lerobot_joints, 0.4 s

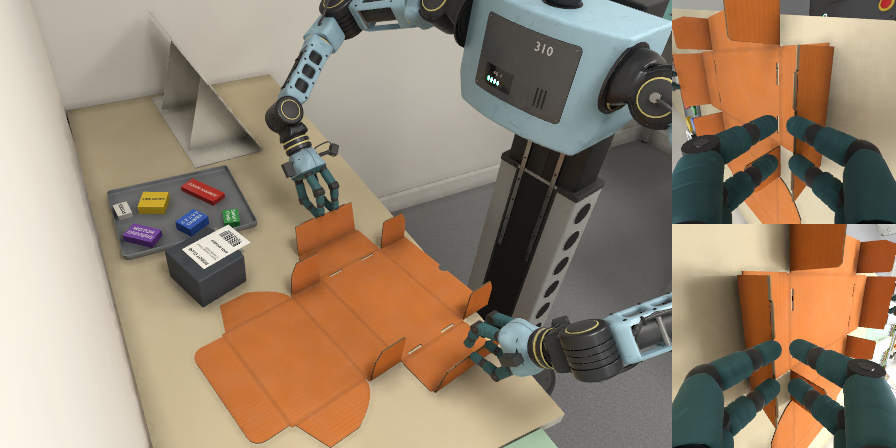R joints 31 73 -62 103 118 -51 -87, 384 -217 88, 0 71 -71, 1 70 71, 5, tips 18 -9 127, 19 12 129, -19 11 129, -19 -11 128. L joints 17 69 -43 100 113 -59 -87, 388 233 89, -1 -71 -71, 0 71 -71, 6, tips 18 9 128, 19 -13 129, -19 -13 129, -19 12 129. Torso joints 753. Base. Camera 966 541 858, -48 -59 -65, -79 61 3
{"right_j1.pos": 31.2, "right_j2.pos": 72.9, "right_j3.pos": -62.2, "right_j4.pos": 102.8, "right_j5.pos": 118.3, "right_j6.pos": -51.3, "right_j7.pos": -86.8, "right_grip.pos": 5, "right_thumb_x.pos": 18.5, "right_thumb_y.pos": -9.4, "right_thumb_z.pos": 127.2, "right_index_x.pos": 18.6, "right_index_y.pos": 12.1, "right_index_z.pos": 129.0, "right_middle_x.pos": -18.6, "right_middle_y.pos": 10.8, "right_middle_z.pos": 128.9, "right_ring_x.pos": -18.6, "right_ring_y.pos": -11.1, "right_ring_z.pos": 128.2, "left_j1.pos": 16.7, "left_j2.pos": 69.4, "left_j3.pos": -42.8, "left_j4.pos": 100.3, "left_j5.pos": 113.3, "left_j6.pos": -59.0, "left_j7.pos": -87.1, "left_grip.pos": 5, "left_thumb_x.pos": 18.5, "left_thumb_y.pos": 9.4, "left_thumb_z.pos": 128.0, "left_index_x.pos": 18.6, "left_index_y.pos": -12.7, "left_index_z.pos": 129.2, "left_middle_x.pos": -18.6, "left_middle_y.pos": -12.8, "left_middle_z.pos": 128.6, "left_ring_x.pos": -18.6, "left_ring_y.pos": 11.9, "left_ring_z.pos": 128.5, "t1.pos": 753.1, "forward.pos": 0.0, "left.pos": 0.0, "turn_left.pos": 0.0}

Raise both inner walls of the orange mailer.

{"right_j1.pos": 35.4, "right_j2.pos": 70.4, "right_j3.pos": -66.1, "right_j4.pos": 107.0, "right_j5.pos": 99.9, "right_j6.pos": -51.1, "right_j7.pos": -70.4, "right_grip.pos": 5, "right_thumb_x.pos": 18.5, "right_thumb_y.pos": -12.3, "right_thumb_z.pos": 129.6, "right_index_x.pos": 18.6, "right_index_y.pos": 8.7, "right_index_z.pos": 128.0, "right_middle_x.pos": -18.6, "right_middle_y.pos": 8.0, "right_middle_z.pos": 128.0, "right_ring_x.pos": -18.6, "right_ring_y.pos": -9.1, "right_ring_z.pos": 127.6, "left_j1.pos": 20.6, "left_j2.pos": 68.0, "left_j3.pos": -47.3, "left_j4.pos": 104.4, "left_j5.pos": 97.7, "left_j6.pos": -58.2, "left_j7.pos": -74.0, "left_grip.pos": 2, "left_thumb_x.pos": 18.5, "left_thumb_y.pos": 10.4, "left_thumb_z.pos": 128.6, "left_index_x.pos": 18.6, "left_index_y.pos": -8.7, "left_index_z.pos": 128.3, "left_middle_x.pos": -18.6, "left_middle_y.pos": -9.5, "left_middle_z.pos": 128.0, "left_ring_x.pos": -18.6, "left_ring_y.pos": 9.0, "left_ring_z.pos": 128.3, "t1.pos": 752.6, "forward.pos": 0.0, "left.pos": 0.0, "turn_left.pos": 0.0}
